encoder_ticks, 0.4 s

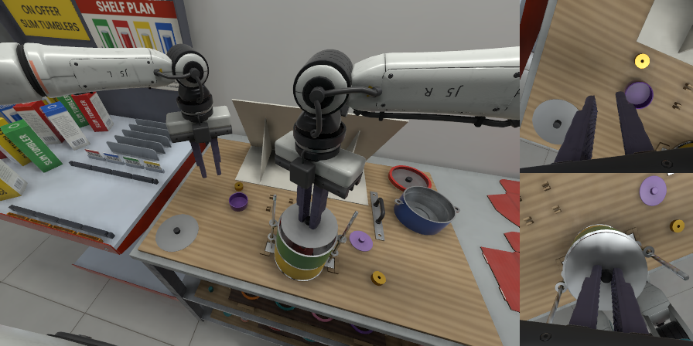R joints 107 13 -101 96 -72 88 -68, 399 -27 171, -6 -10 -99, -53 -84 11, 15. L joints 104 41 -108 89 -79 82 74, 512 231 139, 0 0 -100, 48 -88 0, 26. Torso joints 359. Base. Head 13 45. Camera 150 18 530, 69 15 -71, 22 -98 0
3262,2195,899,3141,1226,3045,1277,15,3230,2514,824,3060,1147,2981,2891,26,359,0,0,2048,2191,2560

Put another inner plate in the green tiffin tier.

3258,2196,896,3148,1220,3038,1282,0,3230,2515,824,3060,1147,2981,2891,26,359,0,0,2048,2191,2560
